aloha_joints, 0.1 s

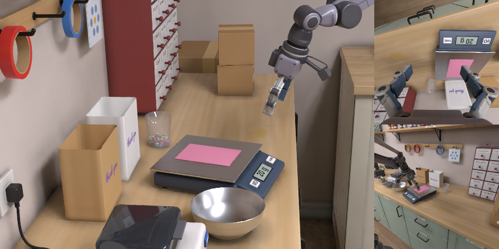R joints -29 8 111 -13 77 45, 433 178 160, 30 -8 -95, 25 97 0, 106. Camera 419 1650 675, 15 -92 -36, -99 -14 -3
[-0.501, 0.138, 1.942, -0.226, 1.342, 0.780, 1.00]

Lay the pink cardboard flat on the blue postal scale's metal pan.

done
